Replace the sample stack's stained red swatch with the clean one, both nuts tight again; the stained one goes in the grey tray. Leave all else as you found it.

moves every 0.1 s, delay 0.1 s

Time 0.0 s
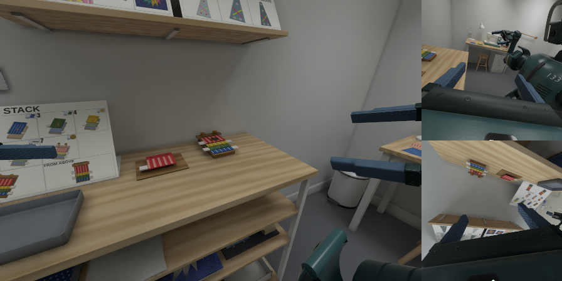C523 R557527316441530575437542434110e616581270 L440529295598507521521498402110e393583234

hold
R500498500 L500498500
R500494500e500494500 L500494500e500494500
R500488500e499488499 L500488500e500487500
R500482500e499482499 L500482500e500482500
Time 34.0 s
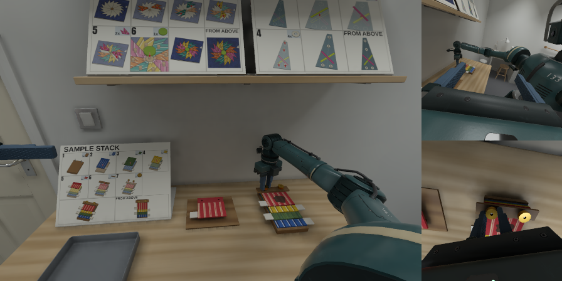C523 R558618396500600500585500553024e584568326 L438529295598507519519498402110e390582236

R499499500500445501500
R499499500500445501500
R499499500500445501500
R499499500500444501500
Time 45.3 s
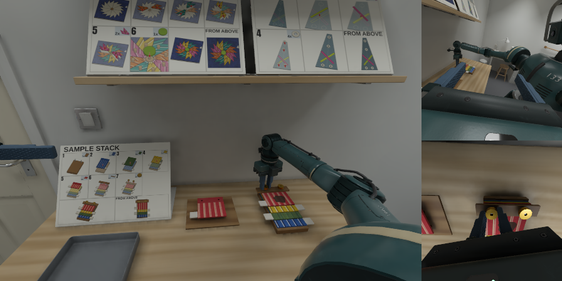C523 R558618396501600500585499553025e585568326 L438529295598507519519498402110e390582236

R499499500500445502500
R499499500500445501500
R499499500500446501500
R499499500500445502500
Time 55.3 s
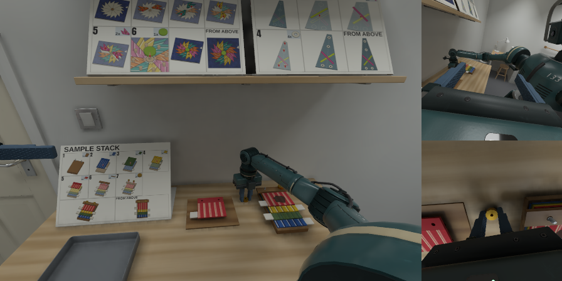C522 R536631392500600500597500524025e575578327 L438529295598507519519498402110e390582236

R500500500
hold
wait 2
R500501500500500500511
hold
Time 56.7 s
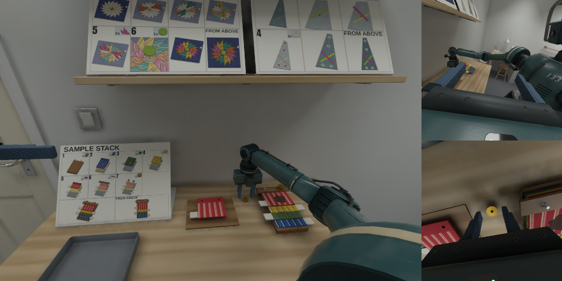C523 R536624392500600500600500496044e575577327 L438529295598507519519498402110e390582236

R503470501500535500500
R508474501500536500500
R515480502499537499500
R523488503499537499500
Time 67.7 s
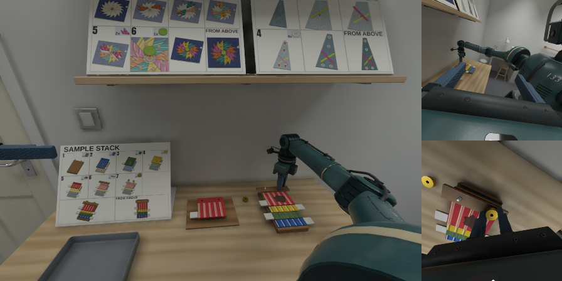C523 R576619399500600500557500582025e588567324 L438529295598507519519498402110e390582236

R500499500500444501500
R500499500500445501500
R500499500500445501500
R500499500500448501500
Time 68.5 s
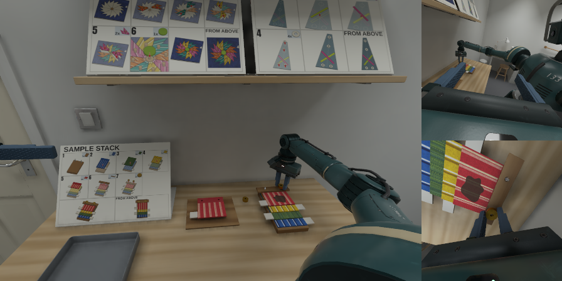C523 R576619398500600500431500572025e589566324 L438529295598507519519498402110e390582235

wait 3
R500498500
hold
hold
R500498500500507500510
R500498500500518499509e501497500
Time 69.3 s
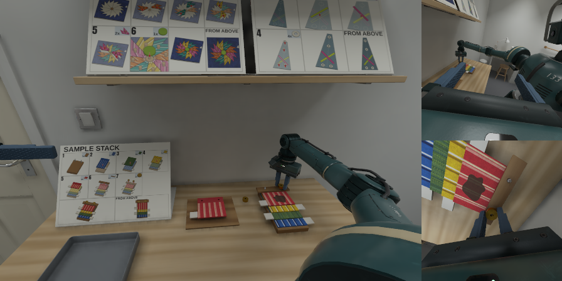C523 R576618398500600500434500575027e588566324 L438529295598507519519498402110e390582235

R499499500500534499500
R499500500500547499500
R500501500499553499500
R500500500500555499500
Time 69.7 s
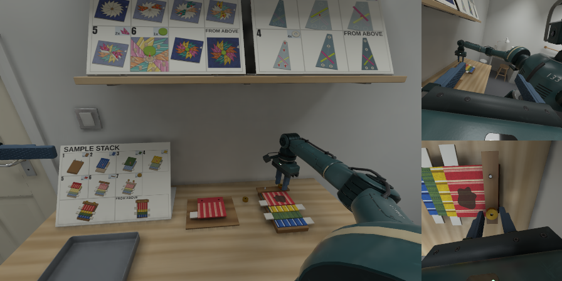C522 R576618399500600500492500600034e588566324 L438529295598507519519498402110e390582236

R500500500500555499500
R500500500500555499500
R500501500499556500500
R500500499499555500500
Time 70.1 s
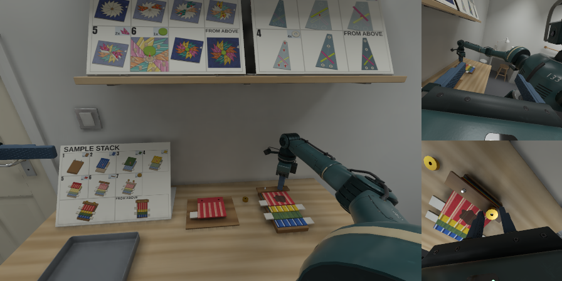C522 R576618399500600500569500572034e588567324 L438529295598507519519498402110e390582236

R500500499500555499500
R500500500500554498500
R500500500499555499500e498500502
R500500500500555500500
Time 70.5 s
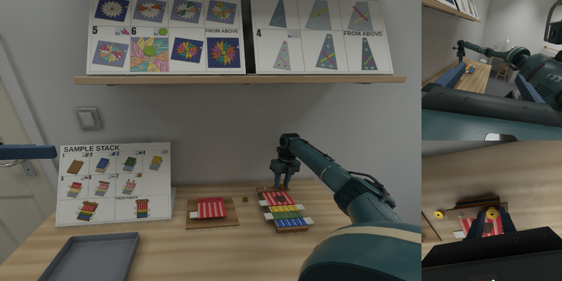C522 R576618399500600500600500497034e587568324 L438529295598507519519498402110e390582236

R500500500500555499500
R500500500499555499500
R500500500499555499500
R500501500500555499500
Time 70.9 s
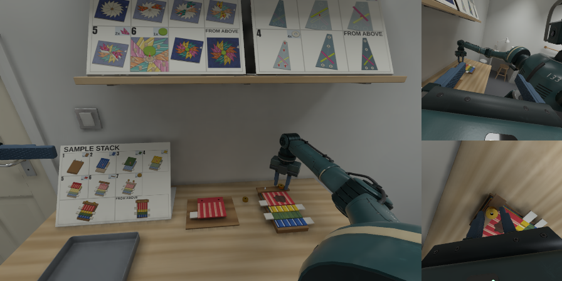C522 R576618399500600500565500424034e586570324 L438529295598507519519498402110e390582236

R500501500500555499500
R500500500500555499500
R499500500500555499500
R500500500499551499500
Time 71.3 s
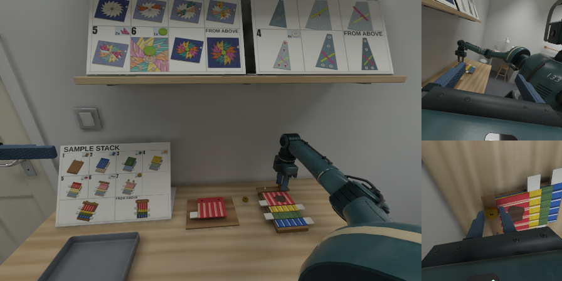C523 R576618399500600500487500401034e585572324 L438529295598507519519498402110e390582236

R500500500499532499500
R500500500500511500500
hold
R500500500500500500486
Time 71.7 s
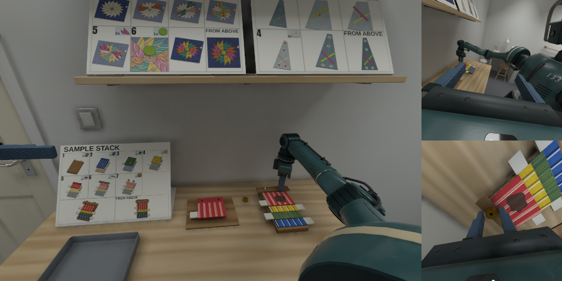C523 R576618399500600500459500409034e584573324 L438529295598507519519498402110e390582236

hold
hold
hold
R500500499500496500500
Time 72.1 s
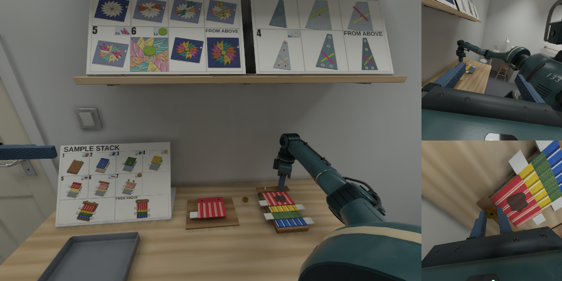C523 R576618399500600500459500409025e584573324 L438529295598507519519498402110e390582236

R500500499500476500495e504495499
R500500499500456501500
R500500499500447501500
R500500500500444501500
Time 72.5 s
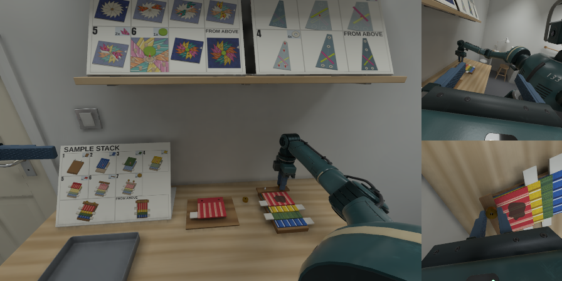C524 R577614397500600500513500401024e588567323 L440525293598507520520498402110e393579233

R500500500500444501500
R500500500500445501500
R500500500501445502500
R500500501501445502500
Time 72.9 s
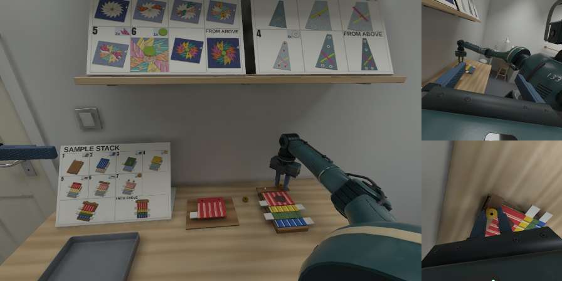C524 R577614397500600500583500444024e589566323 L440525293598507520520498402110e393579233

R500499501500445501500
R500499501500445501500
R499499501501445501500
R499499501501446502500
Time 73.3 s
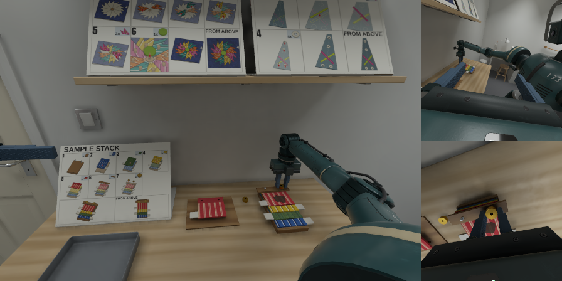C524 R577614397501600500597499525024e589565323 L440525293598507520520498402110e393579233

R500499500500445502500
R500499500500445501500
R499499500500445501500e502494501
R499499500500445501500
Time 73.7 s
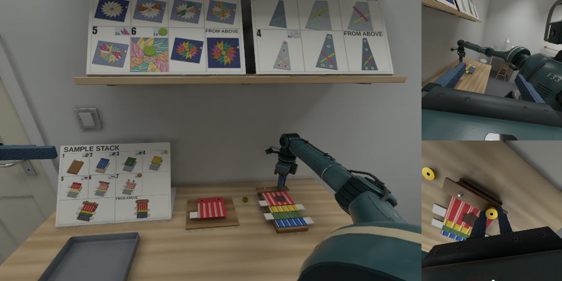C524 R577614397500600500556500583024e590564323 L440525293598507520520498402110e393579233

R499499500500445502500
R500499500500445501500
R500499500500445501500
R500499499500448501500
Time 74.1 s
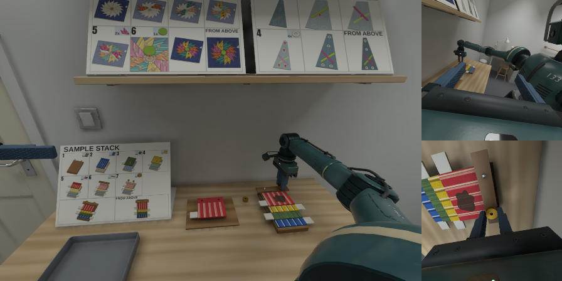C523 R576618399500600500466500594024e588566324 L438529295598507519519498402110e390582235

R500499499500461501500
R500499499500476501500
R500499500500488501500
hold
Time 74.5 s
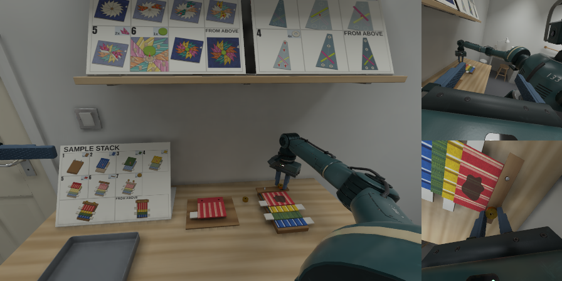C523 R576618399500600500431500572024e588565324 L438529295598507519519498402110e390582235

hold
R500499500501508500510
R501500500501518499500
R501500500500534499500
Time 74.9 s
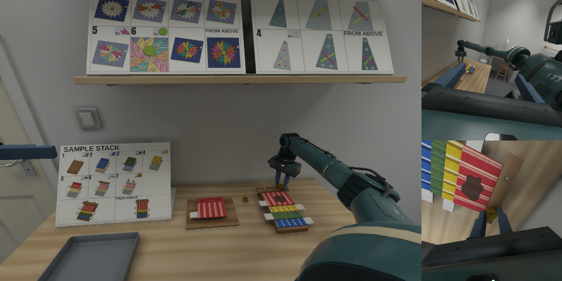C523 R576618399500600500440500580033e589565324 L438529295598507519519498402110e390582235

R499500500499548500500
R499500500499554499500
R500500499500554499500
R501501499500554499500e502499499
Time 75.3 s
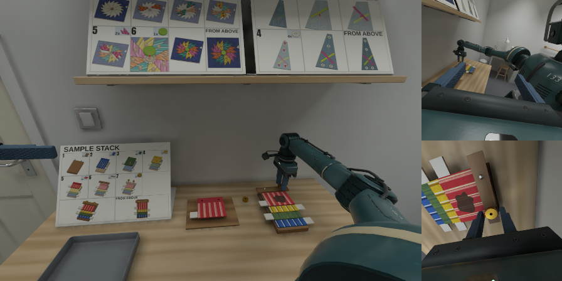C523 R576618399500600500503500600034e588566324 L438529295598507519519498402110e390582236

R501500500500555499500
R500499500500555499500
R499501500499555499500
R500500500499555499500
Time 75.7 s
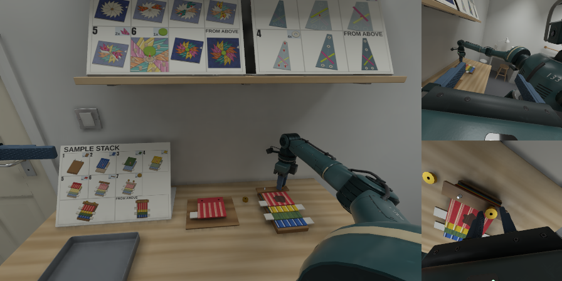C524 R577614397500600500582500557034e590563323 L440525293598507520520498402110e393579233

R500500500500555499500
R500500500500555499500
R499501500500555500500
R500501500500555499500
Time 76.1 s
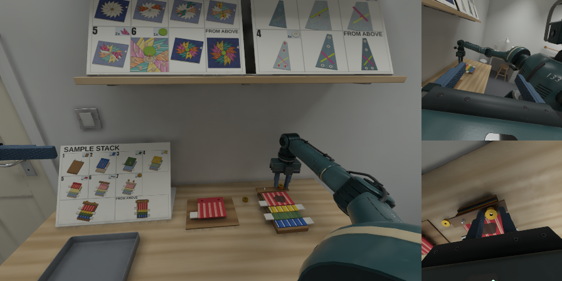C524 R577614397500600500597500477034e589565323 L440525293598507520520498402110e393579233

R500500499499555499500
R500500499499555499500
R500500500500555499500
R500500500500555499500e500501500
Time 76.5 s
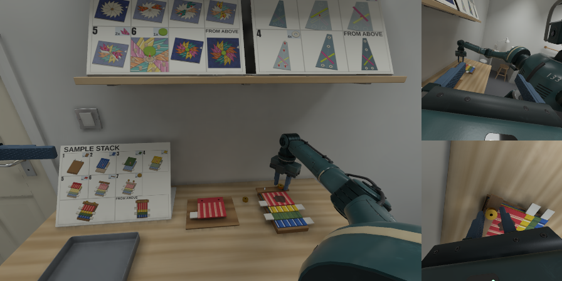C524 R577614397500600500548500412034e588567323 L440525293598507520520498402110e393579233

R500500500500555499500
R500500500500555499500
R499500500500551499500
R500500500500531499500
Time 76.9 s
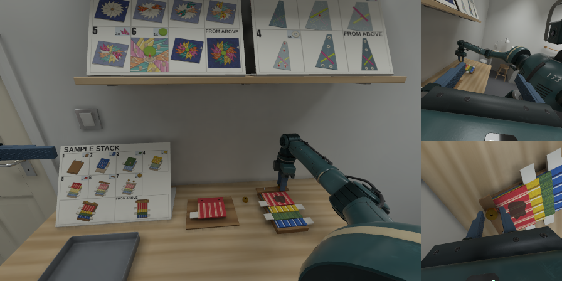C524 R577614397500600500469500405034e587568323 L440525293598507520520498402110e393579233

R500500500500510500500
hold
R500500500500500500486
hold
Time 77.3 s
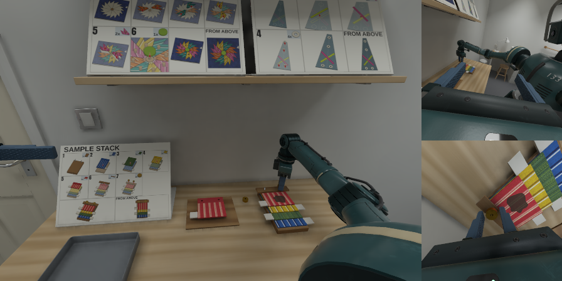C524 R577614397500600500460500408030e587569323 L440525293598507520520498402110e393579233

hold
hold
R500500500500496500500
R500500500500477500494
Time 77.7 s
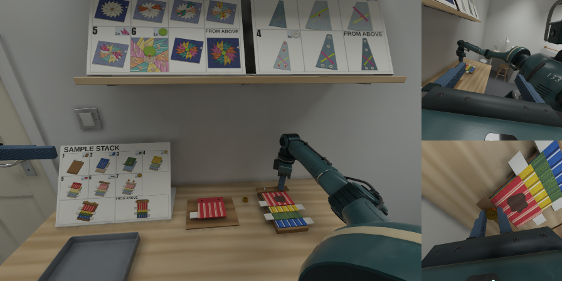C524 R577614397500600500461500408025e587569323 L440525293598507520520498402110e393579233

R500500500500456501500
R500500500500447501500
R500500500500446501500
R500500500500445501500
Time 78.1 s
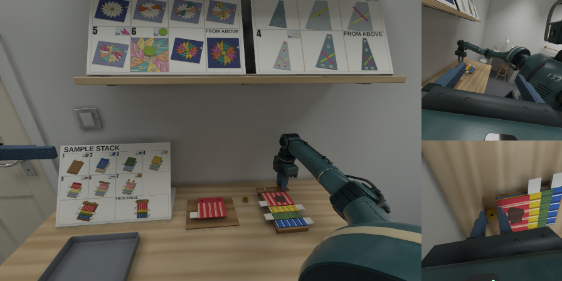C524 R577614397500600500534500406024e588567323 L440525293598507520520498402110e393579233

R500500500500444501500
R500499499500444501500
R500499499500445501500
R500499500500446501500
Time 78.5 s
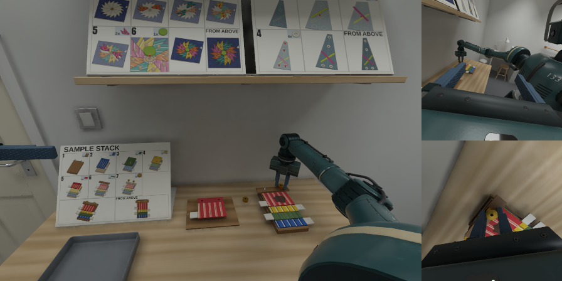C524 R577614397500600500593500463024e589566323 L440525293598507520520498402110e393579233

R500499500500446501500e503493500
R501499500500445501500
R501499500500445501500
R500499500500445501500
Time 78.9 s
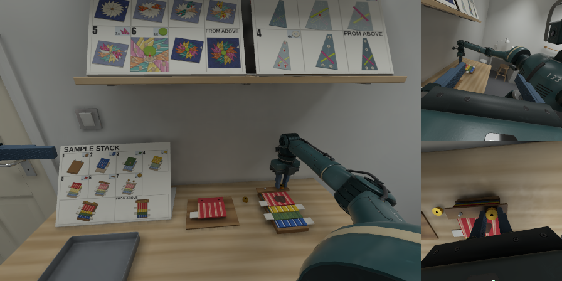C524 R577614397501600500590500544024e590563323 L440525293598507520520498402110e393579233

R500499500500444502500
R500499500500445502500
R500499500501446501500
R501499500501446501500
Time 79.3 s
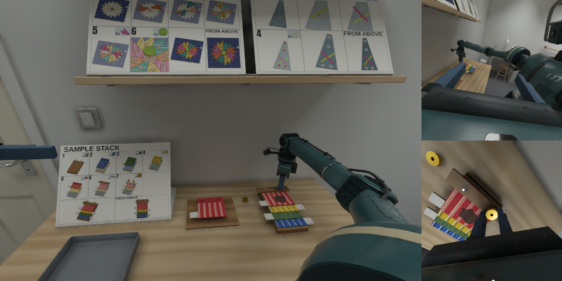C524 R577614397500600500528500596024e590563323 L440525293598507520520498402110e393579233

R501499500500445501500
R501499501500444501500
R500499501500447501500
R500499500500460501500
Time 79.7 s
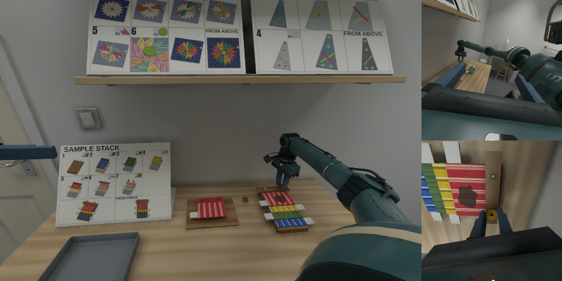C524 R578614397500600500448500586024e590562323 L440525293598507520520498402110e393579233

R499499500501475501500
R499499500501489500500
hold
R500499500500499500500
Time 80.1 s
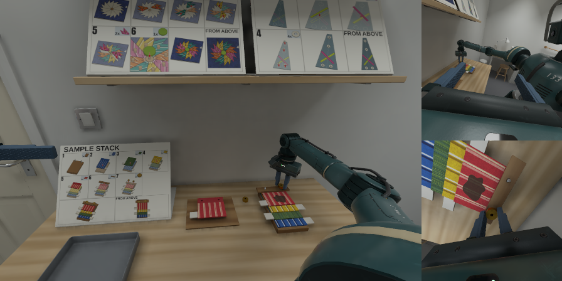C524 R577614397500600500430500572024e591562323 L440525293598507520520498402110e393579233

hold
hold
R500500500500508500510
R500500500500518500500
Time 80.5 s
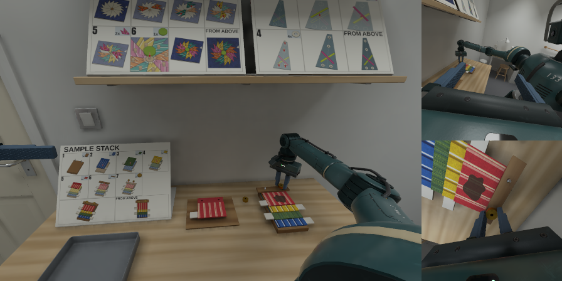C524 R577614397500600500433500574025e591562323 L440525293598507520520498402110e393579233

R500500500500534500500
R500501500499548499500
R500501500499554499500e499500501
R499500500500555499500
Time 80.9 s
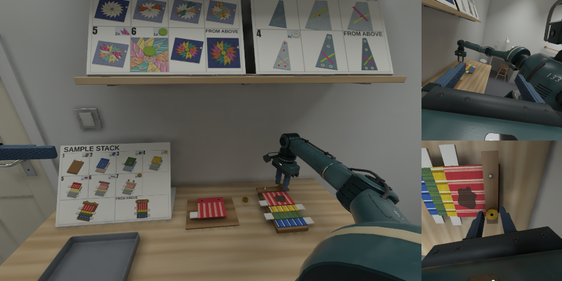C524 R577614397500600500492500600034e590562323 L440525293598507520520498402110e393579233

R500499500500555499500
R500500499499554499500
R500501499499555499500
R500501500500555499500
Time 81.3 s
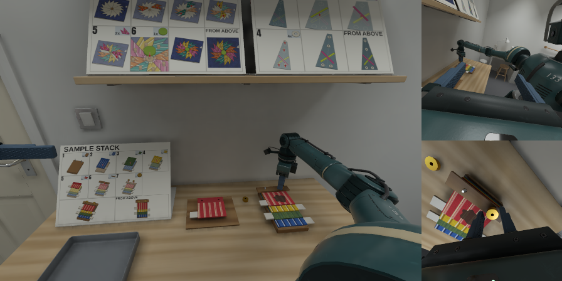C522 R576618398500600500569500572034e588567324 L438529295598507519519498402110e390582236

R500500500500555499500
R500500500500555499500
R500500500500555499500
R500500500500555500500
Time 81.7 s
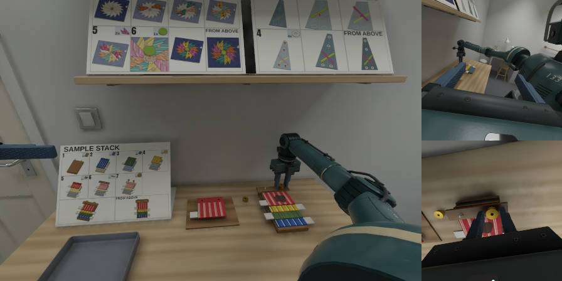C522 R576618399500600500600500497034e587568324 L438529295598507519519498402110e390582236

R500500500499555499500
R500500500499555499500e498500501
R500500500500555499500
R500500500500554499500
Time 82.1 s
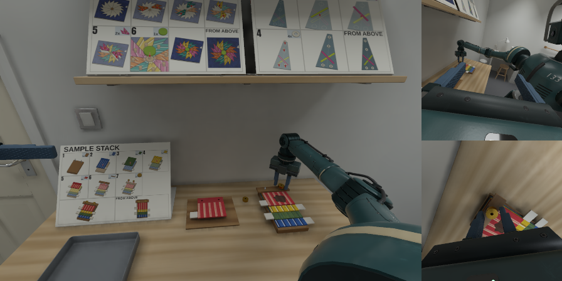C523 R576618399500600500565500424034e587569324 L438529295598507519519498402110e390582236

R499501500500555499500
R500501500500555499500
R501500499500555499500
R500500499499551499500
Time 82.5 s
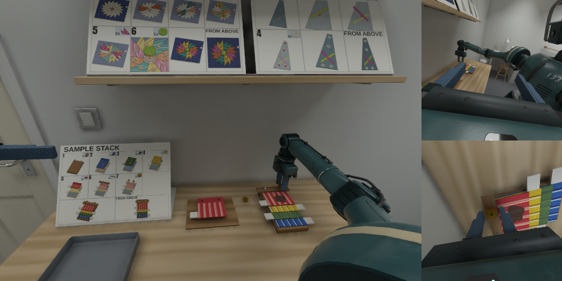C524 R578614397500600500488500401034e588568323 L440525293598507520520498402110e393579233

R499500500499533500500
R500500501500511500500
hold
R500500500500499500486
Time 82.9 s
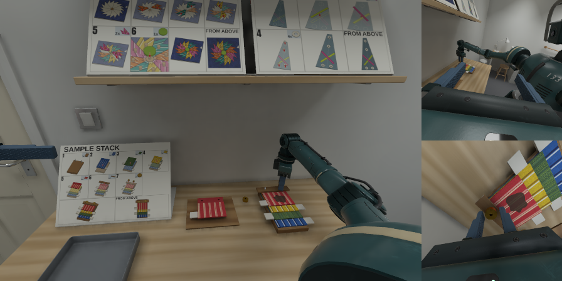C524 R577614397500600500460500409034e587569323 L440525293598507520520498402110e393579233

hold
R500500500500500500500
hold
R500500499500496500500
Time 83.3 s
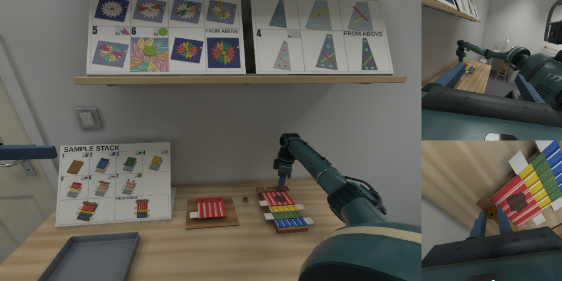C524 R577614398500600500460500408025e586569323 L440525293598507520520498402110e393579233

R500500499500477500494
R500500499500456501500
R500500499500446501500
R500499500500444501500
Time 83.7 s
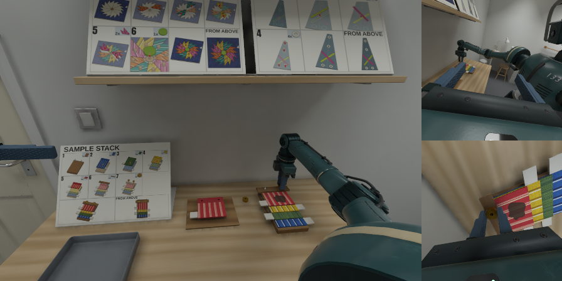C524 R577614397500600500503500400025e587568323 L440525293598507520520498402110e393579233

R500499500500445501500
R500499500500445501500e504493500
R500499500500445501500
R500499500501445501500
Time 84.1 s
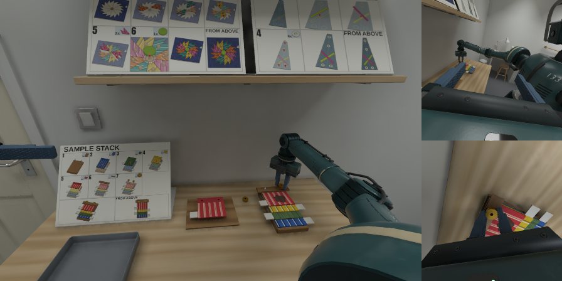C523 R576618398500600500582500443025e587569324 L438529295598507519519498402110e390582236

R500499500501445501500
R500499500500445501500
R500499501500445501500
R499499501500445501500
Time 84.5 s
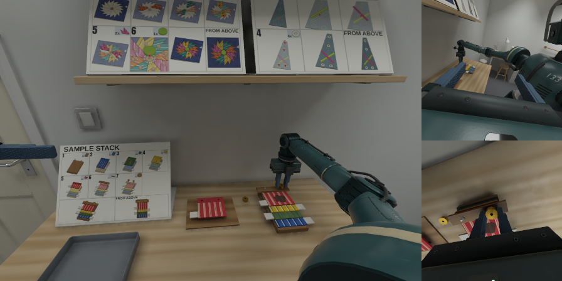C523 R576618398501600500597500524024e588568324 L438529295598507519519498402110e390582236

R499499501500445502500
R500499500500445502500
R500499500501445502500
R499499500501445501500
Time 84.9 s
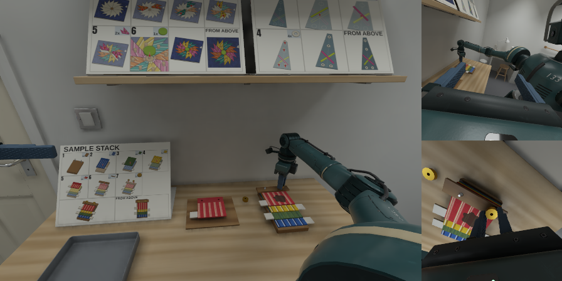C523 R576618399500600500547500588024e588567324 L438529295598507519519498402110e390582236

R499499500500445501500
R500499500500445501500
R500499500500445501500e502494499
R500499499500448501500
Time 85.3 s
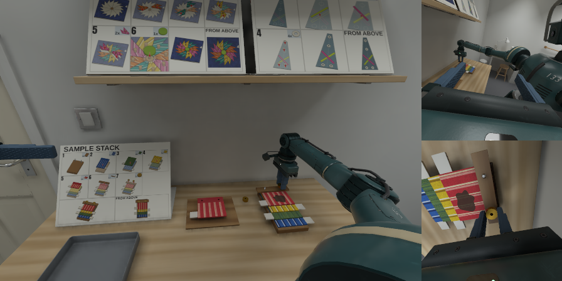C523 R576618399500600500467500594024e589565324 L438529295598507519519498402110e390582235

R500499499500460501500
R500499499500475500500
R500499500500488500500
hold
